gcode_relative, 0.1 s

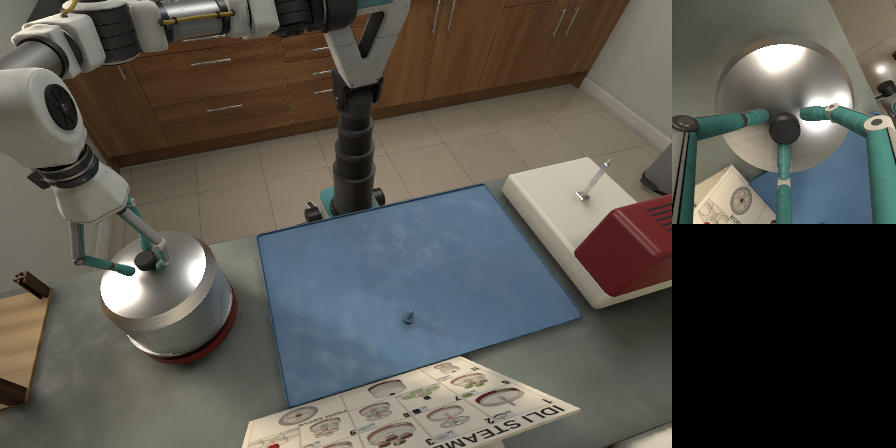R 503 -610 224, 0 0 -100, -37 93 0, 41, tips 0 -26 199, 24 13 199, -23 13 199. Base. Camera 922 -424 734, -58 21 -79, 36 93 -1

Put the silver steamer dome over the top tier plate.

G91 G1 X0.0 Y0.0 Z0.0 A0.0 B0.0 C0.0 S46.9
M100 (index) 0.1 0.9 0.0
